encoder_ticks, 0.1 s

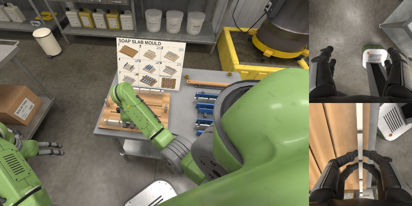R joints -10 -21 65 62 129 136 -2, 458 -132 59, -2 0 -100, -77 64 1, 3, tips 19 -9 146, 18 10 146, -18 9 145, -18 -10 145. L joints 10 -20 78 54 121 147 -160, 477 268 128, 0 0 -100, 0 -100 0, 126, tips 18 74 147, 18 -74 147, -18 -74 147, -18 74 147. Torso joints 735. Base. Head -33 55. Camera 93 -39 763, 48 -31 -82, -55 -84 0
1937,1810,2790,2751,3515,3597,2026,3,19,-9,146,18,10,146,-18,9,145,-18,-10,145,2163,1825,2938,2659,3420,3721,233,126,18,74,147,18,-74,147,-18,-74,147,-18,74,147,735,0,0,2048,1671,2676

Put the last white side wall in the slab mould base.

1940,1807,2783,2758,3525,3588,2027,0,19,22,125,18,-34,113,-18,-34,112,-18,32,112,2163,1825,2938,2658,3420,3721,233,126,18,74,147,18,-74,147,-18,-74,147,-18,74,147,735,0,0,2048,1671,2676
